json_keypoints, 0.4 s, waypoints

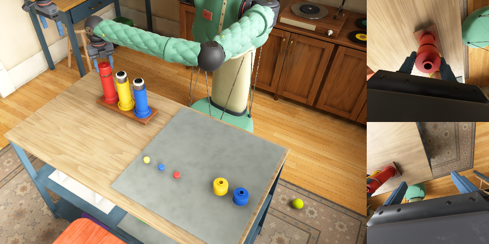R 781 -496 328, 0 0 -100, 0 -100 0, 110. L 751 -211 213, 0 -1 -100, -88 47 0, 56. Base. Camera 1509 827 1080, -56 -43 -71, -60 80 -1
{"right": {"points": [780.3, -495.9, 448.2, 780.6, -431.0, 328.2, 780.5, -561.0, 328.2]}, "left": {"points": [751.2, -210.2, 332.7, 717.4, -193.2, 212.6, 784.7, -228.6, 212.7]}, "base": [0.0, 0.0, 0.000]}

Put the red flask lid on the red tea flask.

{"right": {"points": [780.5, -495.5, 448.0, 780.7, -430.8, 327.8, 780.6, -560.8, 328.1]}, "left": {"points": [751.3, -210.8, 330.1, 746.3, -179.0, 210.1, 757.2, -242.0, 210.1]}, "base": [0.0, 0.2, -0.001]}
